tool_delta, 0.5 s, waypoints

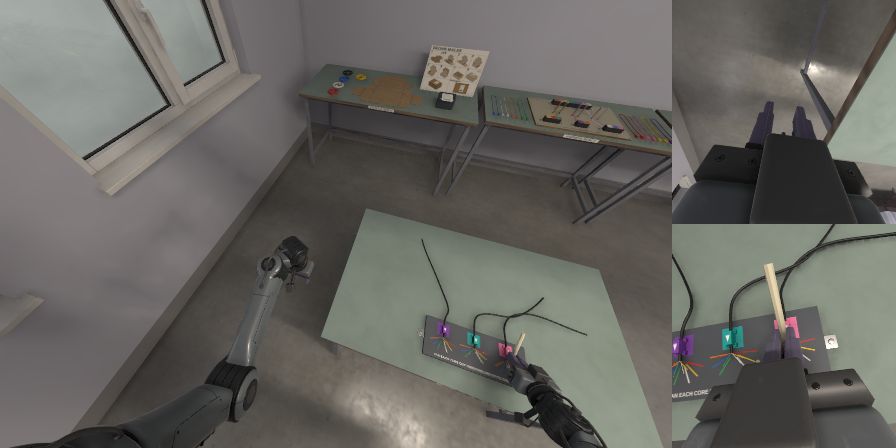R 555 811 68, 23 71 67, 94 0 -33, 8. L -126 799 330, 0 100 0, 95 0 -32, 30. Base. Camera 867, 0 81 59, 100 0 0

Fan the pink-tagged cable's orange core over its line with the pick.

R497499503500500500492 L500500500 B500500500
